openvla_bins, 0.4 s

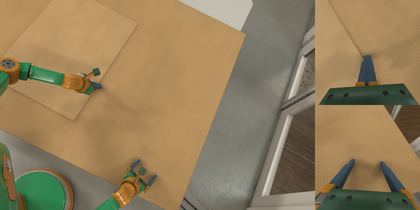R -47 266 1162, 32 -19 93, 73 67 -11, 80. L -259 -83 1253, 27 2 96, 58 79 -18, 0. Camera 2048, 18 -35 -92

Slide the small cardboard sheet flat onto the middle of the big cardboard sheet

128 128 128 128 128 128 255 122 86 144 136 126 106 0
